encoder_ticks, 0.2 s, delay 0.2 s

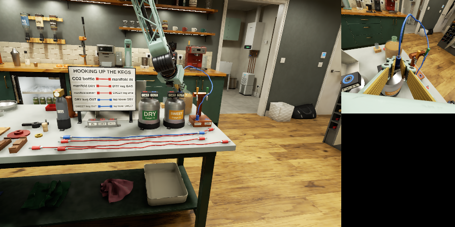R joints -25 55 101 -50 -41 22, 890 588 254, 42 75 -50, 87 -49 0, 17. Torso joints 225. Camera 613 -580 497, 18 93 -33, 98 -18 5
1764,2669,3196,1482,1577,2295,17,225

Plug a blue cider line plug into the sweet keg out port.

1762,2679,3189,1481,1586,2295,0,225
